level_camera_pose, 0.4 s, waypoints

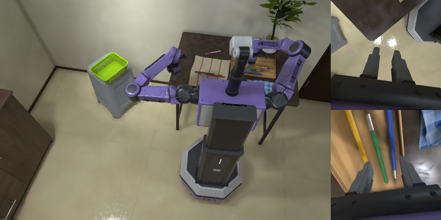R 547 1377 1258, -1 100 0, -22 0 -98, 54. L 9 1305 1115, 0 100 0, 47 0 -88, 27. Base. Camera 2186, -3 84 54, 100 4 0
R637844564499600500478500402054 L502826529500600500547500412027 B500500500

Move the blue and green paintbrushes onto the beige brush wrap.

R640845564500600500478500402053 L502826529500600500547500412028
